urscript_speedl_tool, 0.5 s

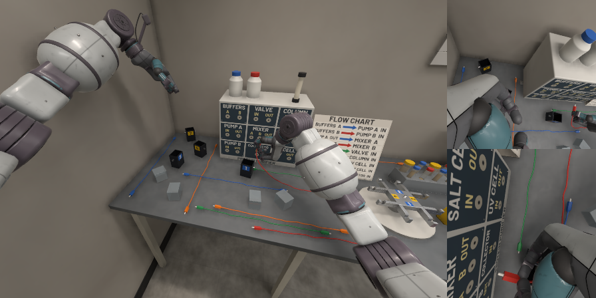R 156 454 641, -70 41 59, 40 90 -17, 0, tips 24 44 133, 28 62 135, 9 54 88. L -192 184 656, 61 61 -50, -7 -59 -80, 6, tips 24 -39 133, 27 -77 135, 8 -54 93. Base. Camera 1413, 0 58 82, 100 0 0

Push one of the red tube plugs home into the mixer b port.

speedl(in_tool([0.051, 0.000, 0.059, 0.04, 0.09, 0.13]), a=5) # right
rq_move(255) # right
set_thumb([0.000, 0.000, 0.000]) # right
set_index([0.000, 0.000, 0.000]) # right
set_middle([0.000, 0.000, 0.000]) # right
speedl(in_tool([0.000, 0.000, 0.000, 0.00, 0.00, 0.00]), a=5) # left
rq_move(242) # left
set_thumb([0.000, 0.000, 0.000]) # left
set_index([0.000, 0.000, 0.000]) # left
set_middle([0.000, 0.000, 0.000]) # left
set_base([0.000, 0.000, 0.000])
